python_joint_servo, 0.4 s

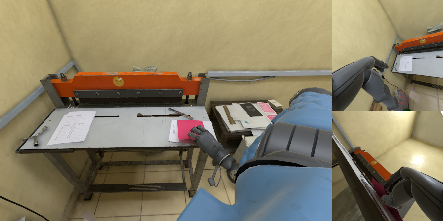R joints -11 83 -60 120 -78 -90 126, 344 -460 800, 78 -35 -52, 58 9 81, 17, tips 17 30 124, 25 64 125, 6 64 124, -14 64 121. L joints 125 7 -63 88 78 -115 76, 461 -13 1258, 1 0 -100, -100 0 -1, 96, tips 17 13 122, 29 -106 123, 6 -107 125, -18 -107 121. Torso joints 295. Camera 139 -64 1308, 53 -56 -63, -72 -69 0
right.servo_j([-0.184, 1.449, -1.041, 2.099, -1.363, -1.574, 2.199])
right.gripper.move(0.017)
right.move_thumb(0.017, 0.030, 0.124)
right.move_index(0.025, 0.064, 0.125)
right.move_middle(0.006, 0.064, 0.124)
right.move_ring(-0.014, 0.064, 0.121)
left.servo_j([2.188, 0.118, -1.091, 1.542, 1.358, -2.013, 1.331])
left.gripper.move(0.096)
left.move_thumb(0.017, 0.013, 0.122)
left.move_index(0.029, -0.106, 0.123)
left.move_middle(0.006, -0.107, 0.125)
left.move_ring(-0.018, -0.107, 0.121)
torso.move(0.295)

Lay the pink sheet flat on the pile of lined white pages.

right.servo_j([-0.181, 1.641, -1.033, 2.226, -1.192, -1.390, 2.324])
right.gripper.move(0.027)
right.move_thumb(0.017, 0.024, 0.124)
right.move_index(0.025, 0.070, 0.125)
right.move_middle(0.006, 0.070, 0.124)
right.move_ring(-0.014, 0.070, 0.121)
